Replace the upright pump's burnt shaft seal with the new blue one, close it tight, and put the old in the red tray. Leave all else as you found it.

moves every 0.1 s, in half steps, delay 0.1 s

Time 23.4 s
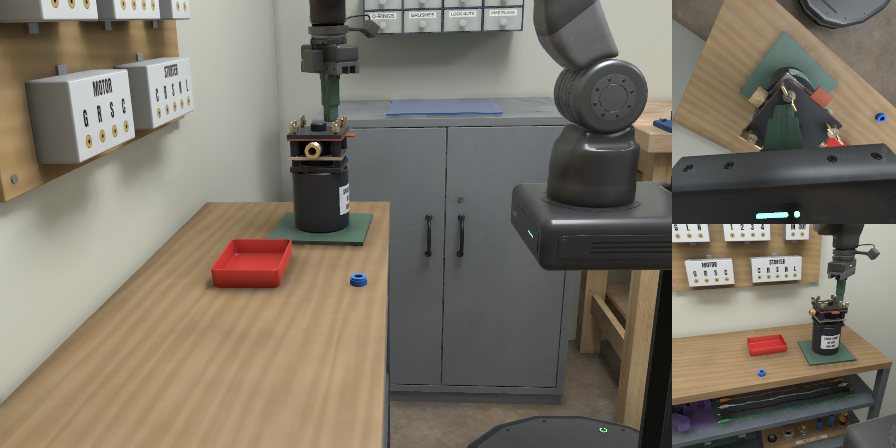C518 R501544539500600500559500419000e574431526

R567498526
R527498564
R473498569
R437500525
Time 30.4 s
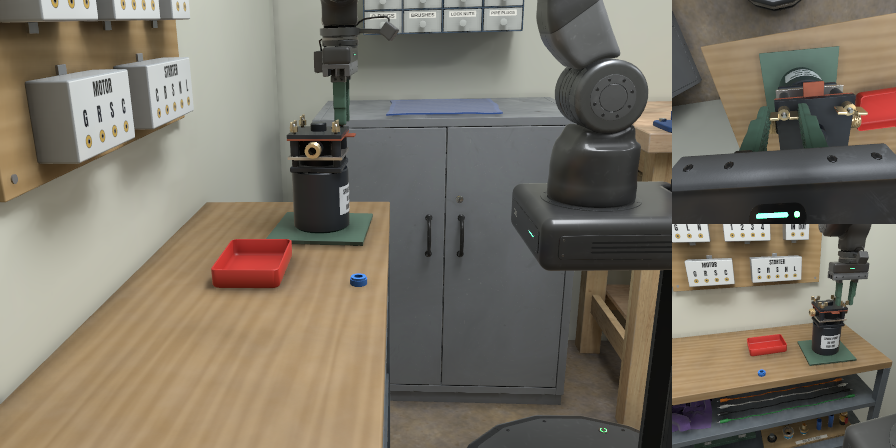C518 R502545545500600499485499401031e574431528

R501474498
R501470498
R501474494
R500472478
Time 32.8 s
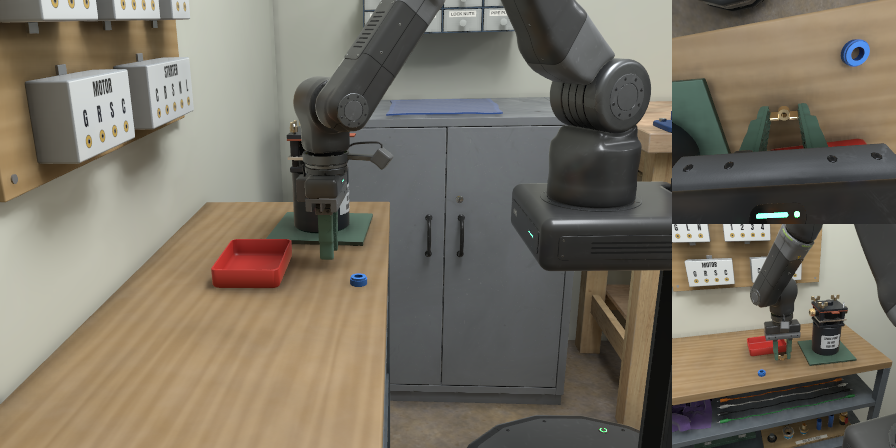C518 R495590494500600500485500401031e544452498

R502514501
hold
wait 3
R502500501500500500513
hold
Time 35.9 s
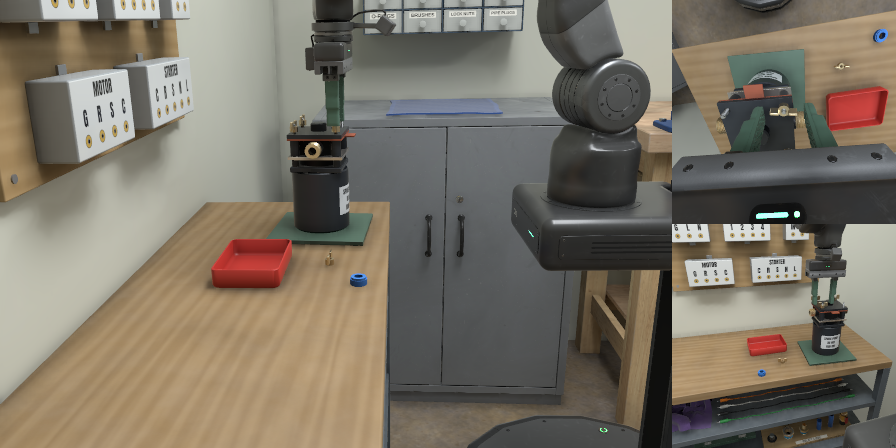C518 R499544527500600500485500401044e574431522

hold
R502498501
R500498500500500500495
hold
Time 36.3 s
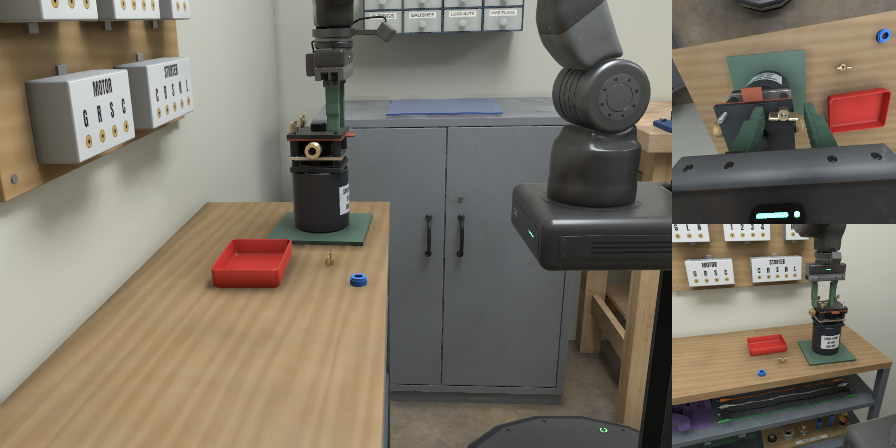C518 R499545527500600500485500401044e574431522

hold
hold
R502498501500500500495
hold
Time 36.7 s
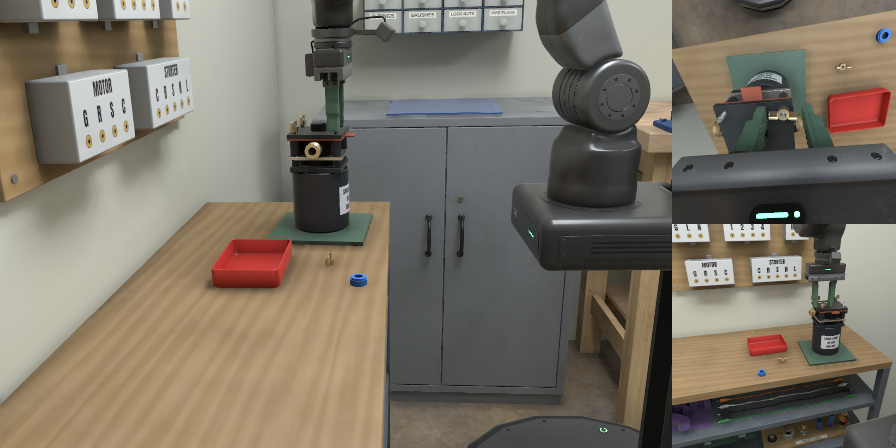C518 R499545527500600500485500401034e573431522

R502500501500500500495
hold
R503500499500500500495
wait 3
R503486499
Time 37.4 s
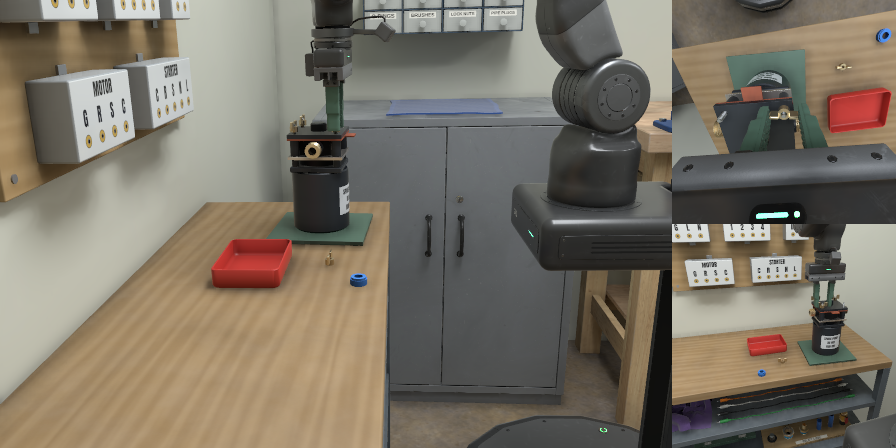C518 R499545527500600500485500401031e573431522

R503472499
R502468496
R503472490
R497478470
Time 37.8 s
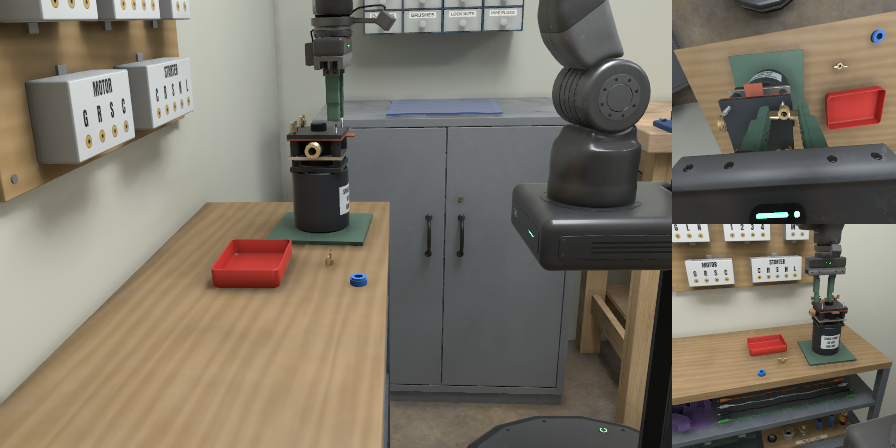C518 R499539526500600500485500401031e577430522

R495488446
R491506422
R490524406
R491538400
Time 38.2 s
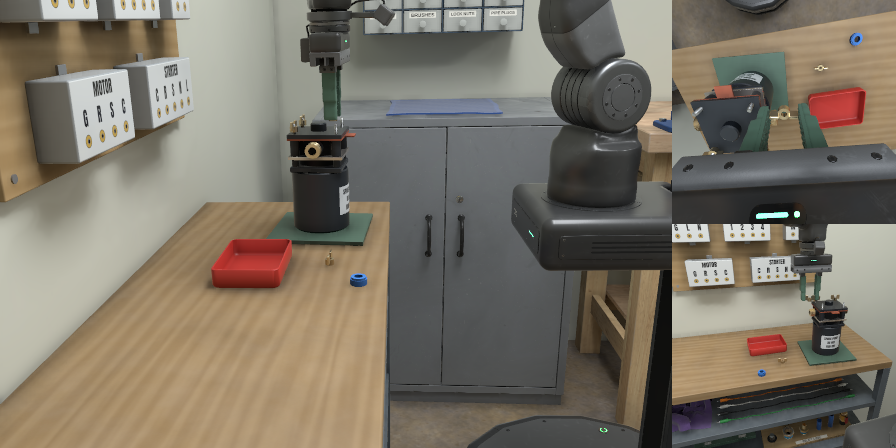C518 R497541508501600500485501401031e575431517

R491548400
R492554403
R492558407
R492564412
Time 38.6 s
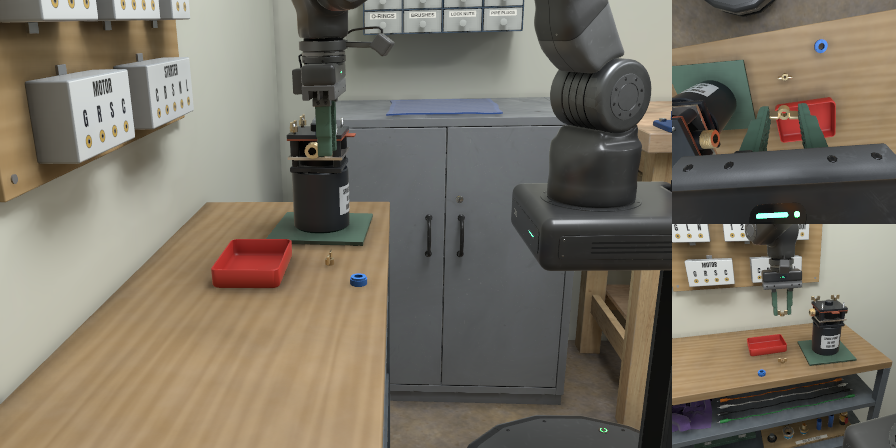C518 R495553487501600500485501401031e566436506

R490570415
R493578423
R494584430
R495590442
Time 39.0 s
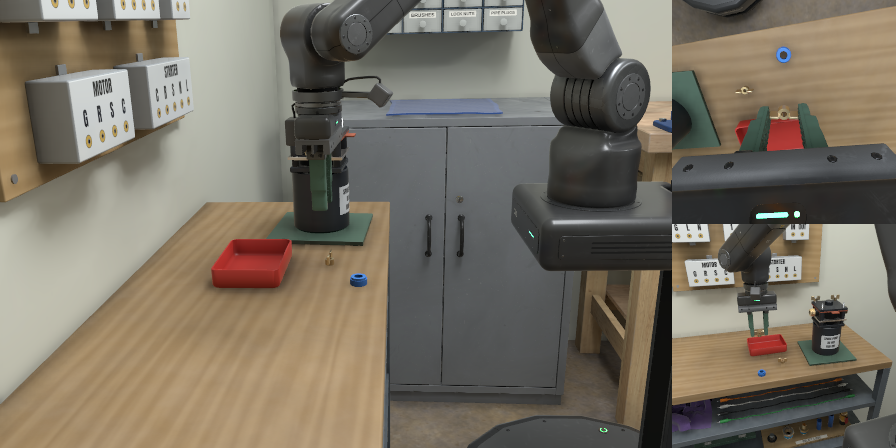C518 R493568472501600500485501401031e556445493

R496592454
R499580470
R501564485
R502544496
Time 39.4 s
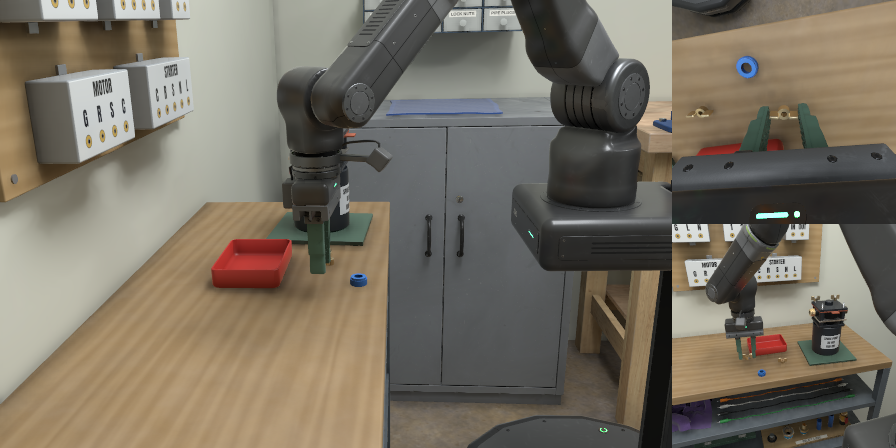C518 R493586464501600500485500401031e548456484

R502530501
R501522503
R501516503
R501508503
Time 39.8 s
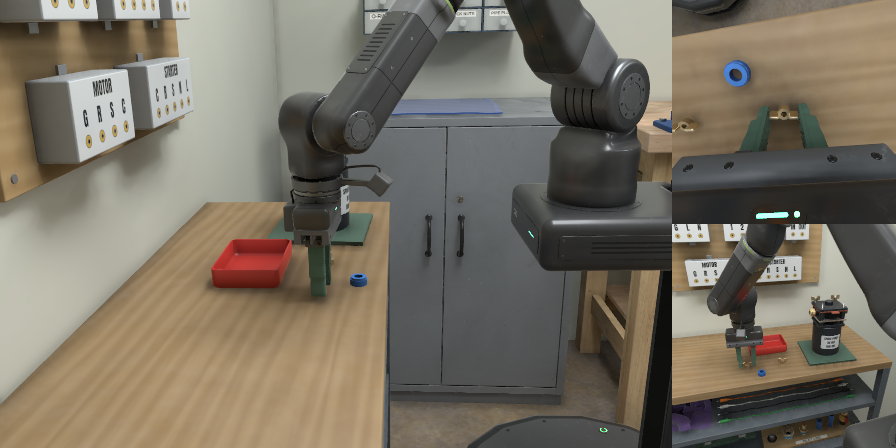C518 R493592464501600500485500401031e545459482

hold
hold
R502502501500500500513
hold
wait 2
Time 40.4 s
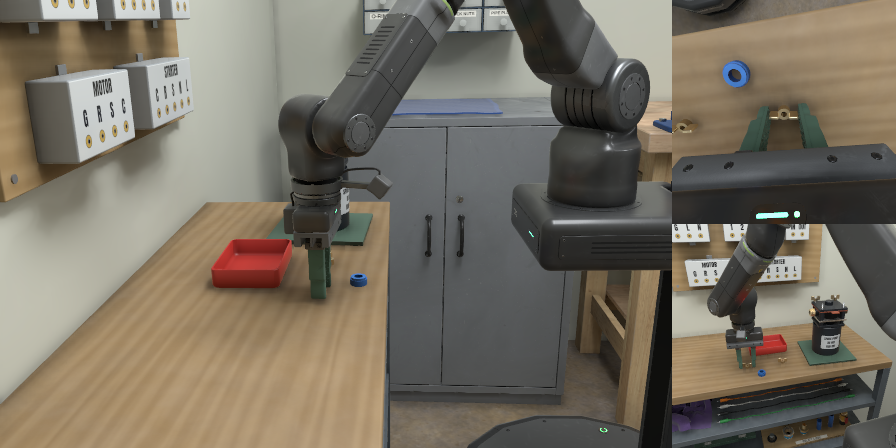C518 R493592464500600500485500401041e545459482

hold
hold
R503490504
R501478503
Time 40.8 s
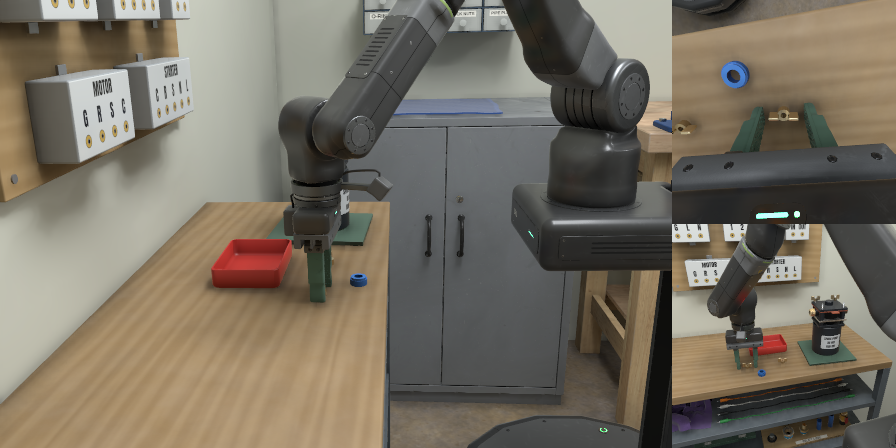C518 R493591464501600500485500401044e545459482

R501468503
R503464504
R501456507
R499444515
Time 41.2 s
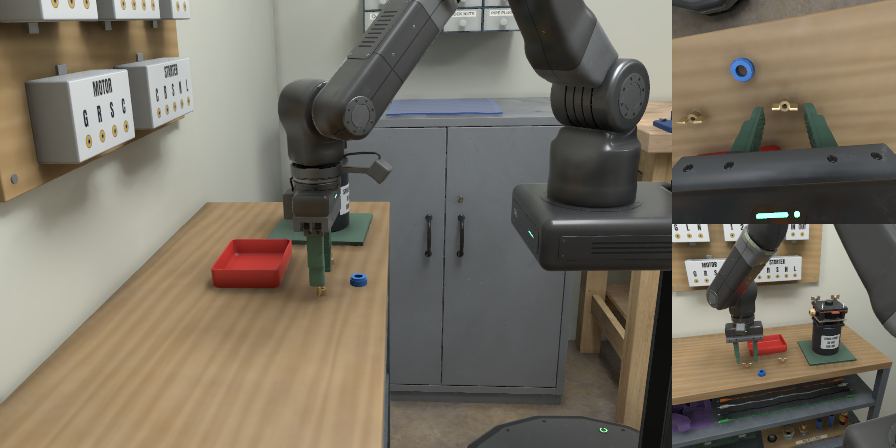C518 R492583465500600500485500401044e549455485

R498430528
R495418542
R493414555
R491416565
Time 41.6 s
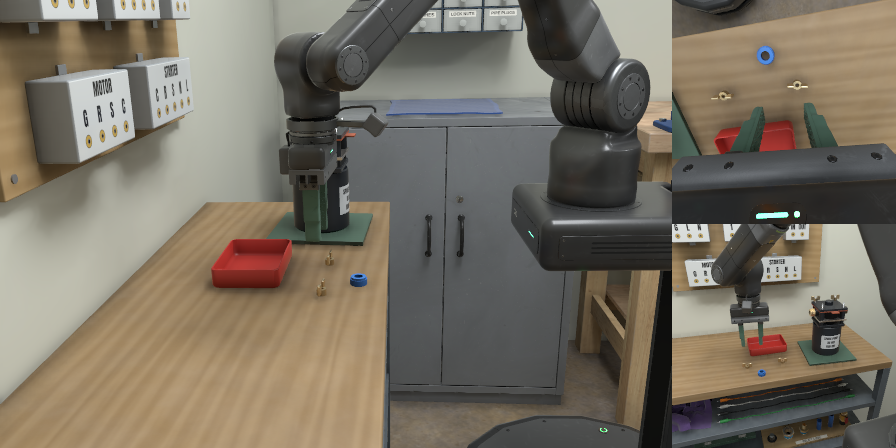C518 R491568473500600500485500401044e555446494

R490420571
R490424575
R490430580
R489432582
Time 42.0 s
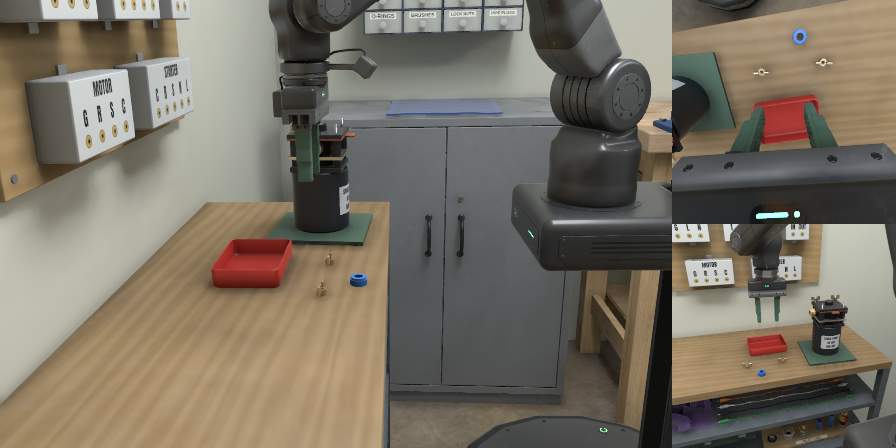C518 R488551489500600499485500401044e562439505

R488436583
R488440585
R486446589
R486450593
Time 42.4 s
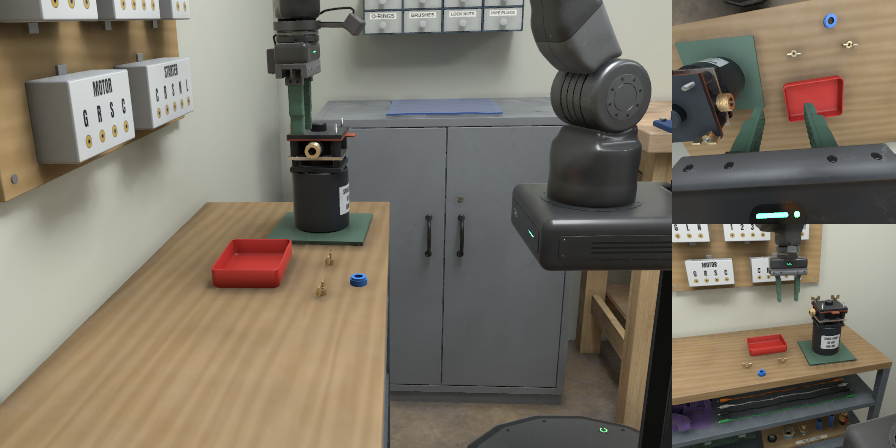C518 R485539507500600499485499401044e566435515

R487462591
R488480588
R489502573
R494524553
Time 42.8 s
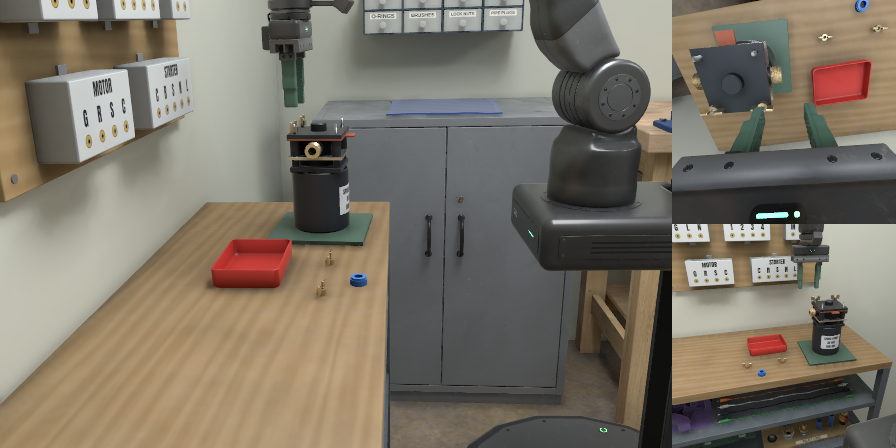C518 R482534525500600499485499401044e565435521

R497534530
R500534513
R502532505
R501530503
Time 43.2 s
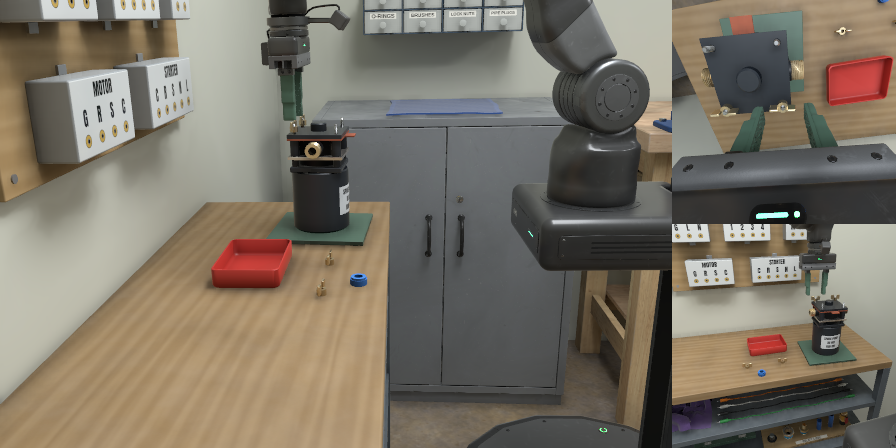C518 R481542530501600500485500401044e561436522

R502522501
R503510499
hold
hold
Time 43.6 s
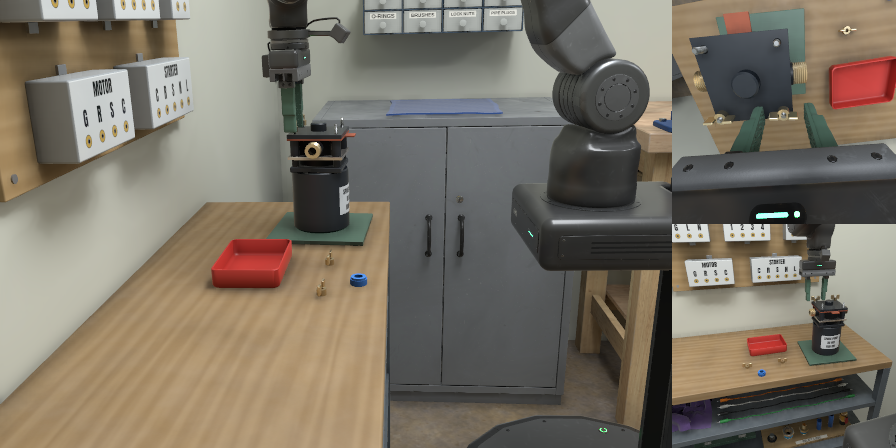C518 R481545530501600500485500401044e560437522

R502498501499500502495
hold
hold
hold
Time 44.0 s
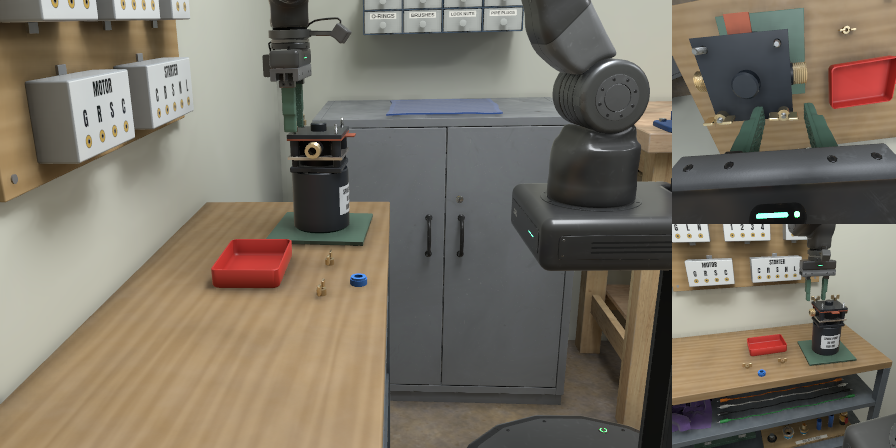C518 R481545530500600499485499401039e560437522

hold
R502498501500500500495
hold
R503498499500500500495
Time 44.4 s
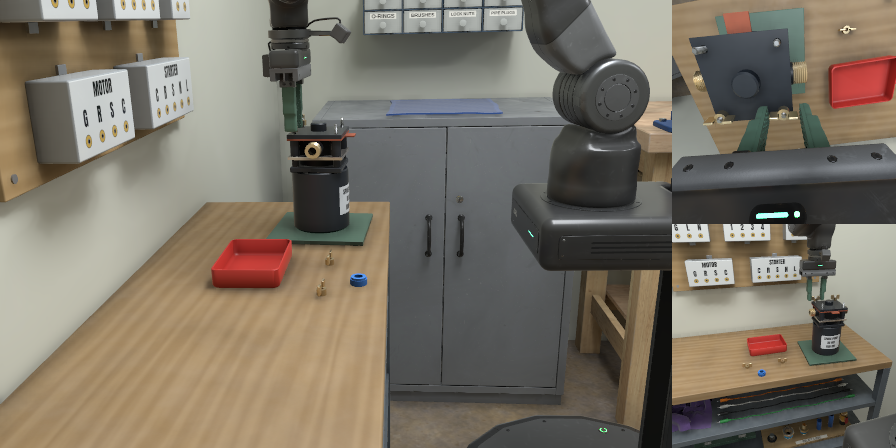C518 R481545530500600499485499401034e560437522

hold
R503498499500500500495
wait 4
R502486501
R502472501
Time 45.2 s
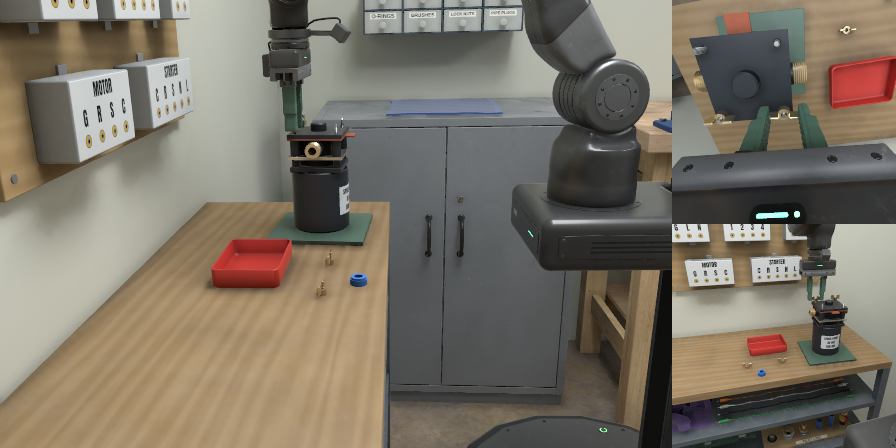C518 R481544530500600500485500401031e560437522

R502466496
R503470490
R503474470
R504480446
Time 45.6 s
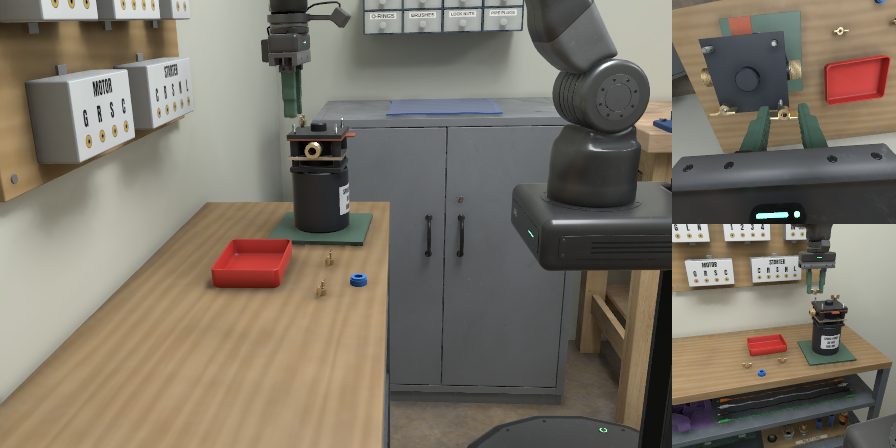C518 R481537525500600500485500401031e563435522

R505498420
R505516402
R504532395500500500500
R506542396
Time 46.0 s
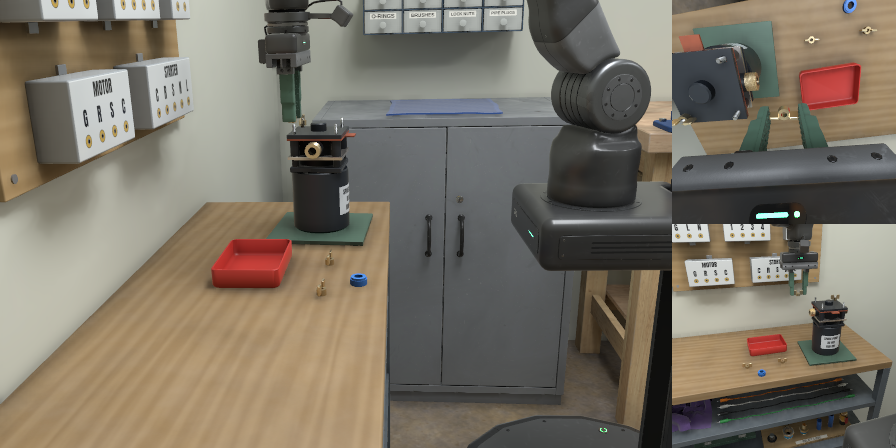C518 R482540507500600500485500401031e563436514

R507548399
R506550401
R504556404
R503560406
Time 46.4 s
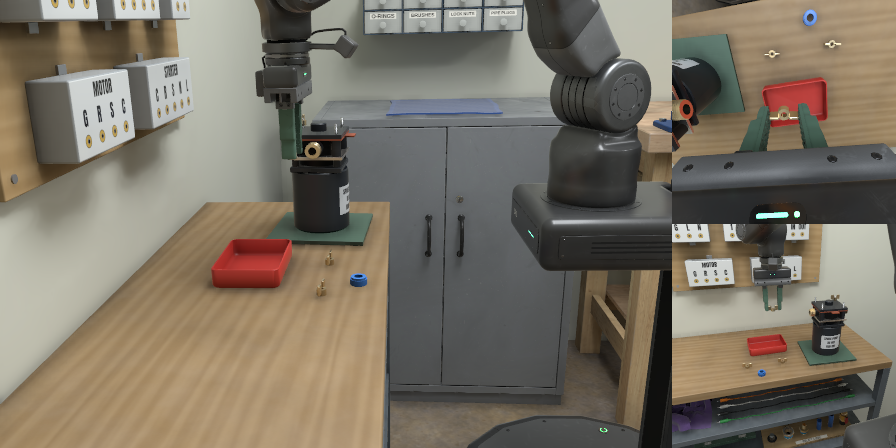C518 R483553483500600500485500401031e558441503

R504562409
R505564411
R505570416
R505576422
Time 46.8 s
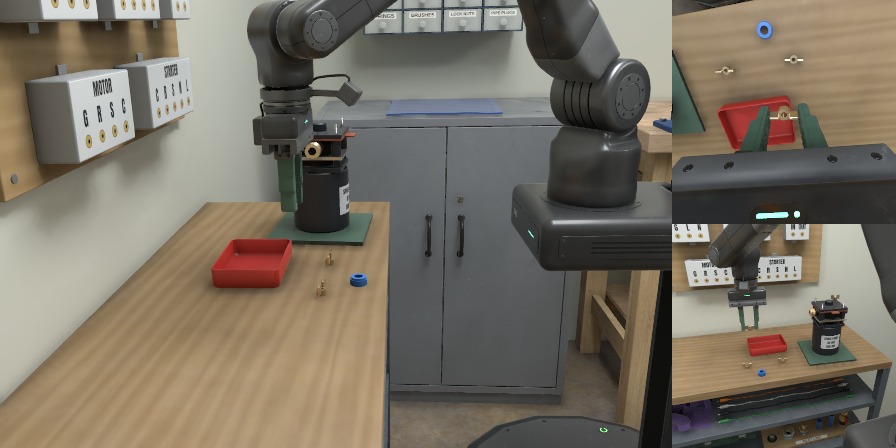C518 R484566466500600500484500401031e551450490

R504580433
R505582444
R504570464
R501554480
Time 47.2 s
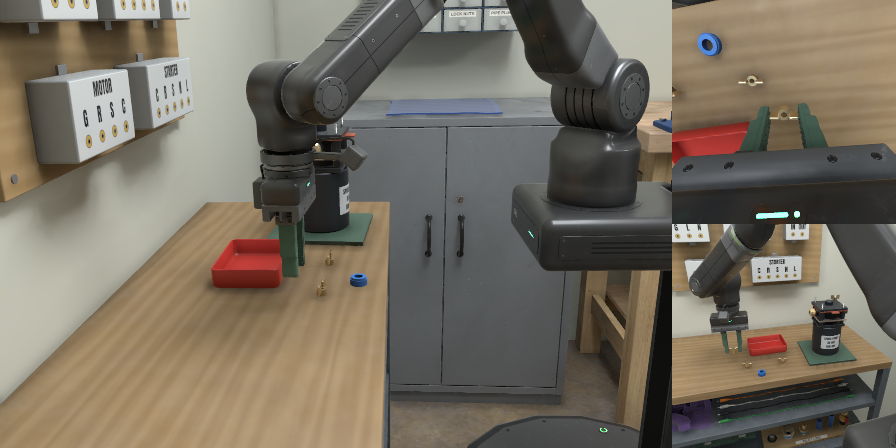C518 R484585453500600500485500401031e545460479

R501538494
R503528499
R504520502
R502516501
